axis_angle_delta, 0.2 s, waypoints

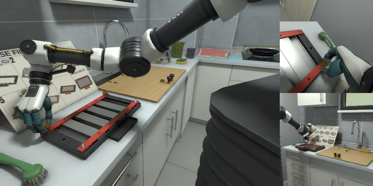R 484 -471 46, -1 0 -100, 48 88 -1, 21, tips 15 28 124, 24 64 126, 7 63 126, -10 40 66, -21 39 59. Base. Camera 359 48 359, -36 -83 -43, -92 40 -2

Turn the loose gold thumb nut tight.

position: -0.2 0.0 0.0; rotation: 0.00 0.00 -1.00 22.9; gripper: 1.3; thumb: 0.1 0.8 -0.2; index: -0.1 -0.3 -0.2; middle: 0.0 -0.4 -0.2; ring: 0.0 0.0 0.0; little: 0.0 0.0 0.0
base: 0.0 0.0 0.0
